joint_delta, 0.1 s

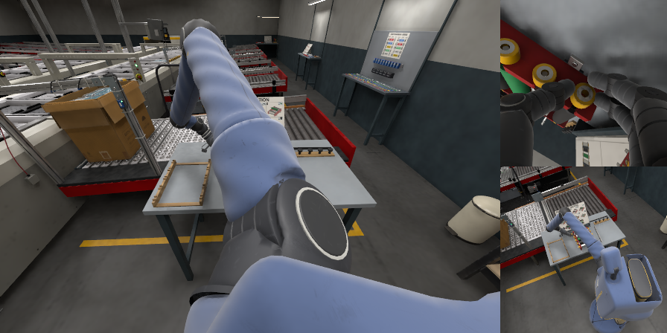R joints -53 132 -12 79 -71 41 134, 424 -895 56, -66 -7 -75, 55 -72 -41, 19, tips 0 -23 177, 15 14 176, -15 24 179. Torso joints 673. Base. Head -74 37. Camera 80 -93 653, 22 -77 -60, -96 -28 0

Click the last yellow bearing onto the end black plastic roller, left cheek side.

R505496496504500496500485t500507498i500500500m500487496 B500500500 E500500
